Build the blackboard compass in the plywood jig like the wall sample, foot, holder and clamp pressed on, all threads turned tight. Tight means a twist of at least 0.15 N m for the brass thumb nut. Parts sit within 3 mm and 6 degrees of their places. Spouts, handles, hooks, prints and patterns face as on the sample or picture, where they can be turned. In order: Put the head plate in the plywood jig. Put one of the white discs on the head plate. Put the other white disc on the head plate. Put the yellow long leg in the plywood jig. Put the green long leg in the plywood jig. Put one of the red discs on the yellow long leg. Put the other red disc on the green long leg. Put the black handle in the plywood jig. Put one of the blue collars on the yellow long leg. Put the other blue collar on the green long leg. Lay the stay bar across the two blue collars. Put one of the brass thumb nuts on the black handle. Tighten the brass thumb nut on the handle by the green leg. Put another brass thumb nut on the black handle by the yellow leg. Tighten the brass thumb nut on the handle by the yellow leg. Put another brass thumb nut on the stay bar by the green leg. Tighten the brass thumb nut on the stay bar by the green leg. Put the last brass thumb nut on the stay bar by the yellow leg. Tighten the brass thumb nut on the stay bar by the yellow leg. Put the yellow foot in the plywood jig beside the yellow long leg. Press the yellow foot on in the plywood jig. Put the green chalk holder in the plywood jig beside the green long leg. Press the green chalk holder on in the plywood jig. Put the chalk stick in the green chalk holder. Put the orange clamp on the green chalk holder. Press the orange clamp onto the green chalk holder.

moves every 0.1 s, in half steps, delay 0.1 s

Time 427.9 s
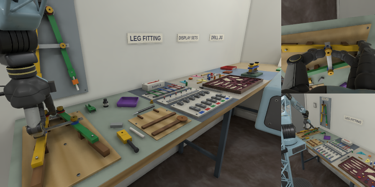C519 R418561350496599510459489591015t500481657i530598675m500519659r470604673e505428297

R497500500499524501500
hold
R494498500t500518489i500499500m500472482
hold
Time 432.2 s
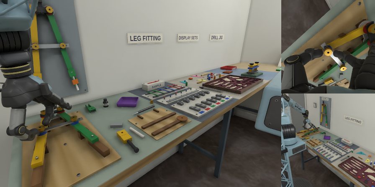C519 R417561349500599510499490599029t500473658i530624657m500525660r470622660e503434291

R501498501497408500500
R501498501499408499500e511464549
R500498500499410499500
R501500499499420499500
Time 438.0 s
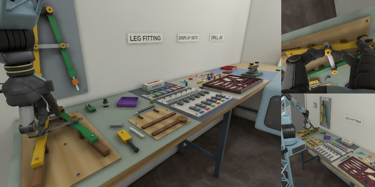C519 R417560349498600508469492595018t500478658i530595676m500519660r470598675e504429297

Ri500502499m500500499r500502499
Rt500495500i500504498m500504500r500503498
Rt500490500i500516492m500509500r500514491
Rt500489500i500520489m500512500r500516490
Rt500493500i500516490m500508500r500516489
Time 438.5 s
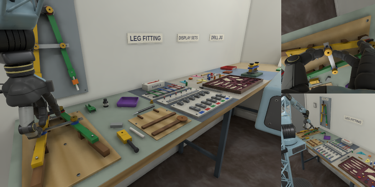C519 R417561349498600508470492595031t500472658i530606671m500526660r470607670e504429297

Rt500497500i500513490m500503500r500513490
Ri500509492r500509493
Ri500507494m500499500r500506495
hold
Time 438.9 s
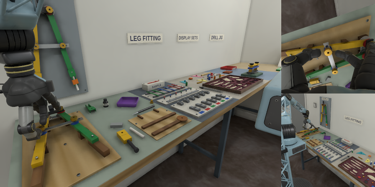C519 R417561349498600508470492595041t500467657i530621660m500531660r470622659e504429297

R500494500
R501486501r500503497e504496493
R504470501500504500500
R510454501500506500500t500501500
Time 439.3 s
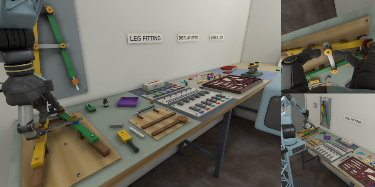C519 R417559350498600508470492595040t500467657i530624657m500530660r470622660e505429297

R533454501500520500500
R569468503500542500500
R598484506500560500500
R612494508500566500500e542466454
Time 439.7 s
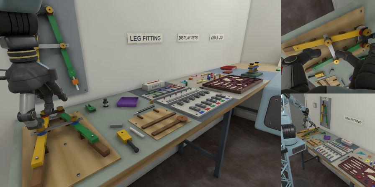C519 R424552350499600508485492599039t500468657i530624657m500530660r470622659e510422294

R616498510501568499500e539472454
R616500507501570499500e539476457
R618500508500572497500
R618500508500572497500
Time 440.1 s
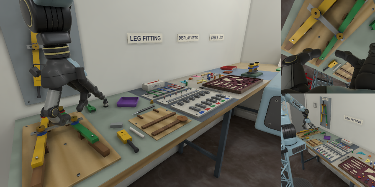C519 R450551352502600507539492592039t500468657i530624657m500530660r470622659e521413284

R613506510500568497500
R608518507501564496500
R588532507501552496500e503508477
R561546503501536499500e487520485
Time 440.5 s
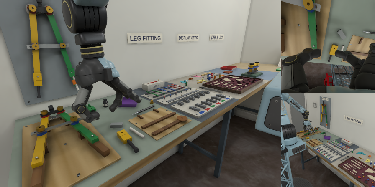C519 R473553353506600505577492564039t500468657i530624657m500530660r470622659e525411279

R534546502501520499500
R516536504
R504520501499502499500
R501508499
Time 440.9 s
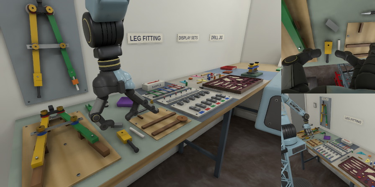C519 R479561353507600505584491553039t500468657i530624657m500530660r470622659e522414279

R501500501500500500500
hold
R500500500
R500500500
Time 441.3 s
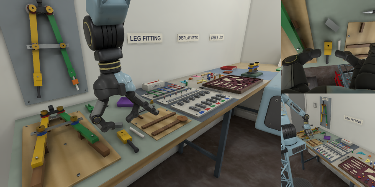C519 R480562353507600505584491553039t500468657i530624657m500530660r470622659e522414279

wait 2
R500506500
R500514500
R501526501
R504534501501502499500
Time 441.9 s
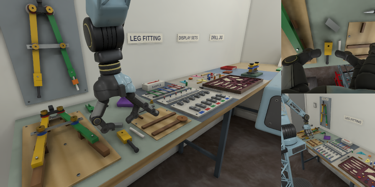C519 R480563353507600505584491553039t500468657i530624657m500530660r470622659e521415279

R504538501
R503536500
R501528501
R501520501
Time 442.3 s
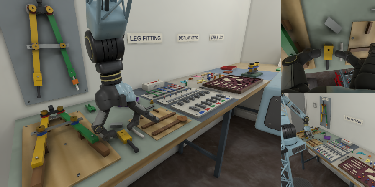C519 R480571354508600505585490552039t500468657i530624657m500530660r470622659e516420281

hold
R503508500t500500501
hold
hold
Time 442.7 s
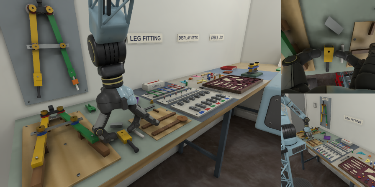C519 R480572354507600504585492553039t500468657i530624657m500530660r470622659e516419282

R503502500t500499501e498512484
R500494500
R499480499t500500501
R497466497
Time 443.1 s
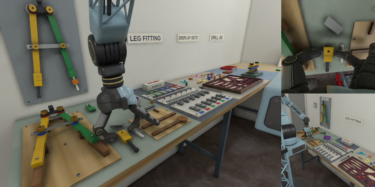C519 R480571354507600505585491553040t500467658i530624657m500530660r470622659e517419280

R499460499
R499460499
R499470499t500500499
R499480499
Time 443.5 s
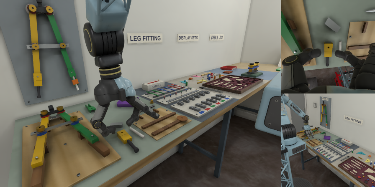C519 R480564353508600505585491552040t500467658i530624657m500530660r470622659e520416279

hold
hold
hold
hold
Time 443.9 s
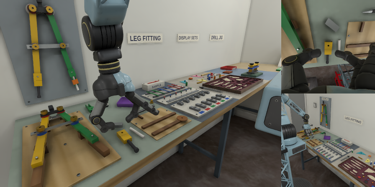C519 R479562353508600505585490552040t500468658i530624657m500530660r470622659e522415279

hold
R500504500500508500500t500498500m500502500
R501510501500518500500
R501522501500532500500t500499500e481530488
R503532503500544500500
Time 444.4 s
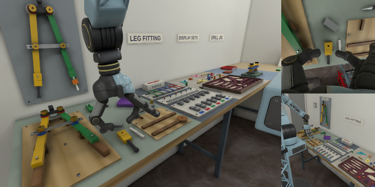C519 R480564353509600504590490542043t500466658i530624657m500532660r470622659e520418278

R503540503500540500500
R504538504500528500500
R503530503
R503520500501504501500
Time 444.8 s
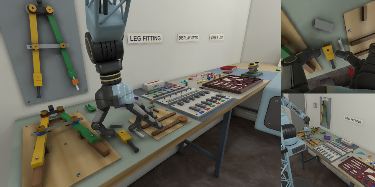C519 R480571354510599502597490522043t500466658i530624657m500532660r470622659e516424277

R501510499
R503508500500500500500
hold
Rt500499501
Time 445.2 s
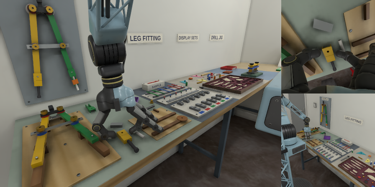C519 R480572354507600502597492521043t500466657i530624657m500532660r470622659e515424278

Rt500503501m500499500r500503497
Rt500506501m500495500
hold
Rt500505500m500495500r500503497
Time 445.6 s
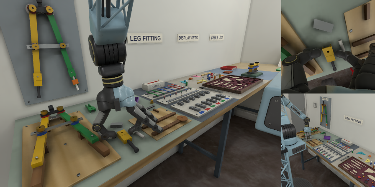C519 R480572354507600502597492521035t500470658i530624657m500528660r470622660e515424278

Rt500503500m500495500
Rt500502500m500495500
Rt500498500m500499500
Rt500501499i500498502m500496498r500502498
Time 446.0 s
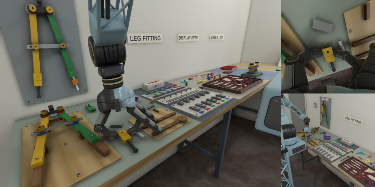C519 R480572354508600502597492521029t500473658i530624657m500525660r470621660e515424278

Rt500504498i500494505m500491496r500498501
Rt500506497i500493506m500488494r500495504
R499500499i500492506m500490495r500494505
R499494499t500508497i500492506m500489496r500495504
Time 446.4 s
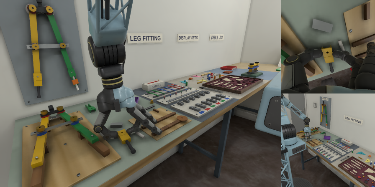C519 R481573354509600502597491521026t500473657i530617663m500522658r470615665e514425278

R500484500i500492506r500494504
R500468500t500508497i500492505
R496454499t500506498i500492505m500493498r500496502e522478488
R484440490500496500500t500503499i500492505m500496499r500495503e528476480
